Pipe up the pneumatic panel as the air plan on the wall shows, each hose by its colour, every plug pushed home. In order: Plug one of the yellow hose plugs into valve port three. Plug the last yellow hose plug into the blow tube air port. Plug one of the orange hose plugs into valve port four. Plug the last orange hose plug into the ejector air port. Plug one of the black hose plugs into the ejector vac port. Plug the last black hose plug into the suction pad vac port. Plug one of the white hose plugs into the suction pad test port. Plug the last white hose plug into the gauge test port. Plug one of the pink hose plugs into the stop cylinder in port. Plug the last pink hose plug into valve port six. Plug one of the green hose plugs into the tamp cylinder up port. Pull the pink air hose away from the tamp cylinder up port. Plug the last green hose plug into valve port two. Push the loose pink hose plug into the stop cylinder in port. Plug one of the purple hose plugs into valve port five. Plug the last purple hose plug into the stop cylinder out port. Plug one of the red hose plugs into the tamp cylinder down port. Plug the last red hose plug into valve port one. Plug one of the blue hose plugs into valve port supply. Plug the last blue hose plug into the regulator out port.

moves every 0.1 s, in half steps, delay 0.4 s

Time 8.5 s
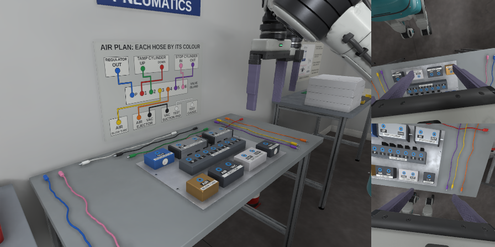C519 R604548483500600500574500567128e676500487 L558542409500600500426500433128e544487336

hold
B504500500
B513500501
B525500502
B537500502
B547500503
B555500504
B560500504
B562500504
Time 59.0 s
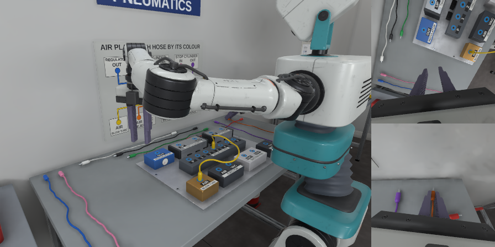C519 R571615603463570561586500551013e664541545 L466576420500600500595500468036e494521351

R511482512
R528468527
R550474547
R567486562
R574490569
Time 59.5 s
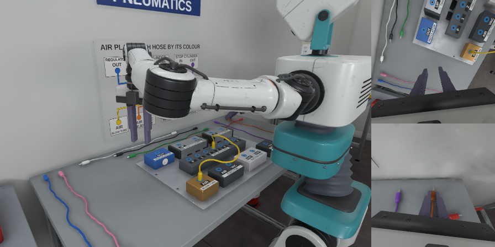C519 R572614604463570561586500551013e665540545 L466576420500600500595500468036e494521351

R573480568
R562454556
R543430538499500498500
R512420506494500495500e510468497
R485424474488500491500e494466502 Le502494499
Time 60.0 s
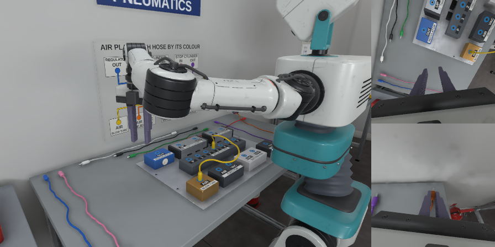C519 R589608620463570561586501552013e675536542 L466576421500600500595500468036e494521351

R464442442480500487500
R451464422472500483500
R447474412470502480500
R448482407469502478500
R449486406468502481500
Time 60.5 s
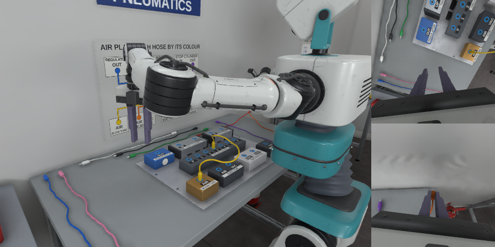C519 R591589619467577554586500552012e677529542 L466576420500600500595500468036e494520351

R451488404468502481500
R454488402468504481500
R456490401468504481500e423472500
R457492400471504482500e423480498
R459492398472504483500e426492495
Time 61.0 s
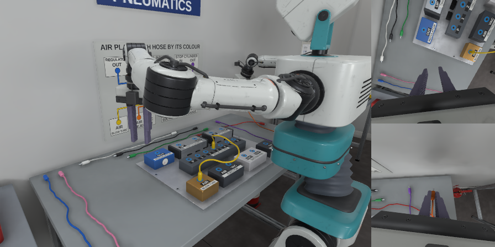C519 R577583593483594530586500551012e659522546 L466576420500600500595500468036e494520351

R463498398472504483500e431494492
R463498398474504485500
R463500398475502486500
R463504398476502488500
R466506398476502488500
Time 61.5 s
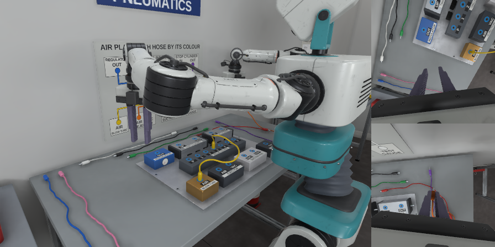C519 R565581565500600503588498547012e638518545 L466576420500600500595500468036e494520351

R468508397476500488500
R468508397476500488500
R468508397476502488500
R471510397476502488500
R471512397476500488500e447520472
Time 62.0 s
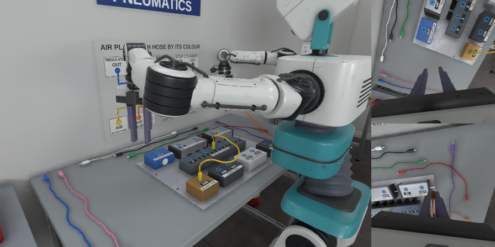C519 R556582536513597480589498546012e622520541 L466576420500600500595500468036e494520351

R471512397476500488500e446520468
R472514396476502488500
R473518398473504488500
R476522401473504488500
R479532411476502488500
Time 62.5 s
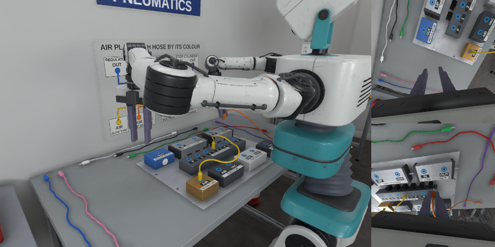C519 R547585508524588459589498546012e606526533 L466576420500600500595500468036e494520351

R482540426480502490500
R489538456488502494500
R496532485
R499522498
hold
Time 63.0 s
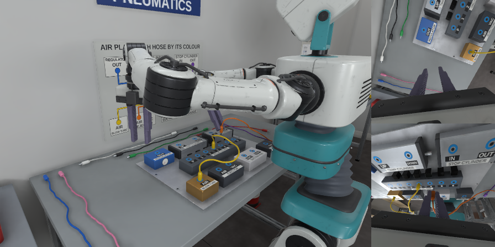C519 R541593482533573440589497545012e594538523 L466576420500600500595500468036e494520351

R501504502
hold
R500500500498500501500
hold
R500500500
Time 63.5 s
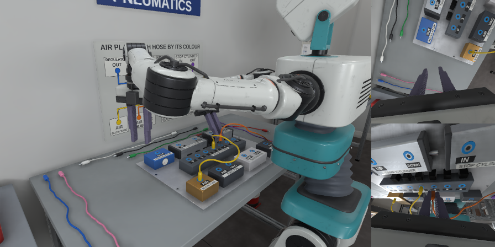C519 R540598480533571438589497545012e593541521 L466576420500600500595500468036e494520351

R502504499
R503510498498500501500
R502512499
R500510500
R500510500
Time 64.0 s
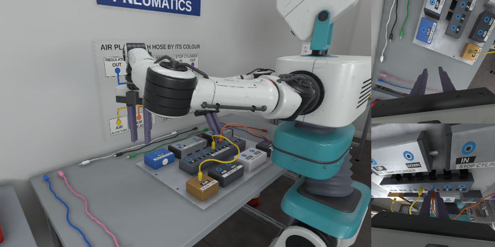C519 R540598480533571438589498545012e593541522 L466576420500600500595500468036e494520351

R500510500
hold
hold
hold
R500514500
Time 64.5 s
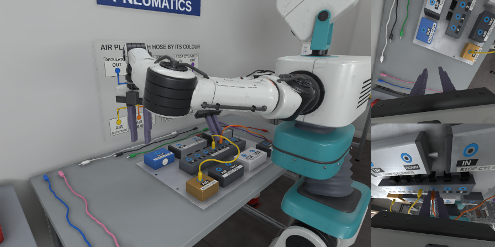C519 R541601479532571437589499545012e593543522 L466576420500600500595500468036e494520351

R500522500
R500526500
R500532500
R500532500
R498526501
hold
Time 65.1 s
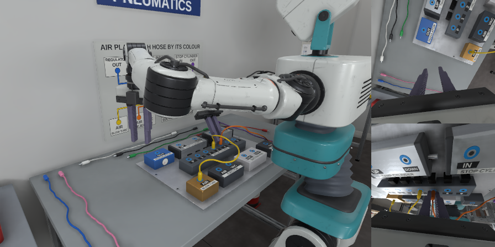C519 R541602479532570436589499545012e593544521 L466576420500600501595501468036e494520351

hold
R498516501
R500506500
R498502501
R498498501503500500514
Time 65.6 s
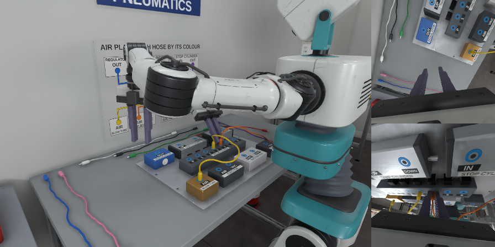C519 R541603479533569436589500545012e592545520 L467576420500600501595501468036e494520351

R498496501503500500500
hold
hold
hold
hold
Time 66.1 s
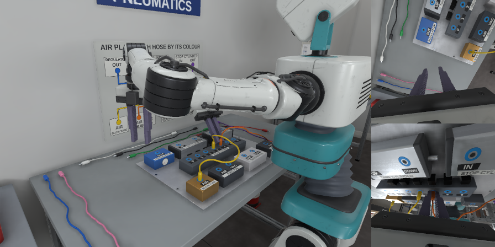C519 R541603479533571437589499545012e593544521 L466576420500600500595500468036e494520351

R493482518
R490464537503498500500
R514468545508486504500
R543484548513474508500
R563496540514470509500e541470544
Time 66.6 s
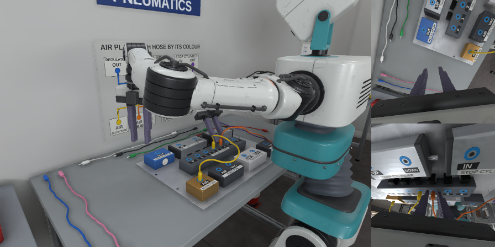C519 R540601481532571437589499545026e592543521 L466576420500600500595500468036e494520351

R572504529513468510509
R577506520509466508500
R579506516506464505500
R581504514505464504500
R585502514504464505500
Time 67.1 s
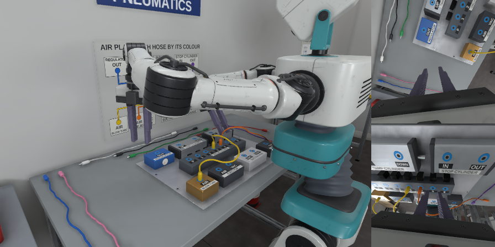C519 R552597492539580454577499563026e600535529 L466576421500600500595500468036e494520351

R588502514502464503500e550474530
R591504514501464502500e548464524
R592506516500462500500e550480523
R596506518499462498500e554494522
R600506523499464498500e561494522
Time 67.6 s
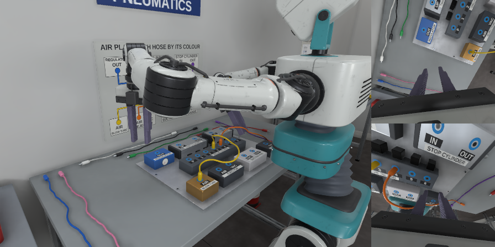C519 R575598496547584473551499586035e614531538 L466576421500600501595500468036e494520351

R599506526498464497500e562496519
R594504529499464496500e554476512
R593504531500464493500e549474508
R588502531498464491500e548490507
R581502532500464490500e542486506
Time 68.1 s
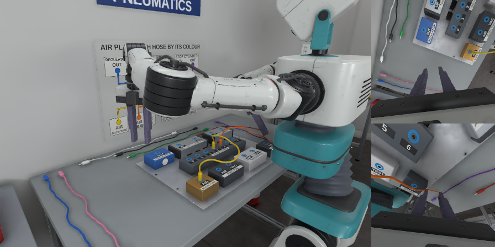C519 R602600502553585490518500598035e631528545 L466576420500600500595500468036e494520351

R574508529501466492500e530480500
R563516528501470492500e526492501
R542522519502480493500
R520526510502492496500
R505520504500498497500
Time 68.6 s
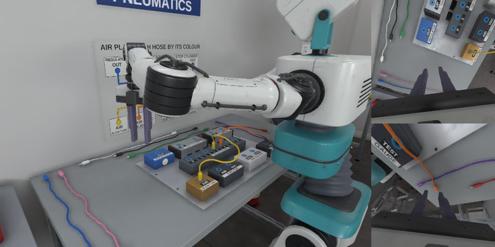C519 R626601510558581510484500599035e643522546 L466576420500600500595500468036e494520351

R501510502
R500502500
hold
hold
hold
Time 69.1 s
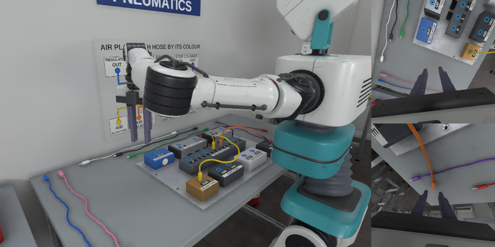C519 R632606513560579516474500597035e645525547 L466576420500600500595500468036e494520351

R500518497500498500500
R500534497
R500534497500498500500
R500528500
R500520500
R500514500
hold
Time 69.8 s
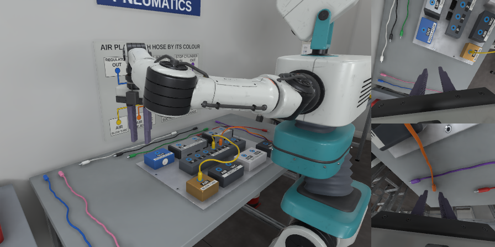C519 R632611513560578516474500596035e643528547 L466576420500600500595500468036e494520351

hold
R500500500501500502464
hold
hold
hold
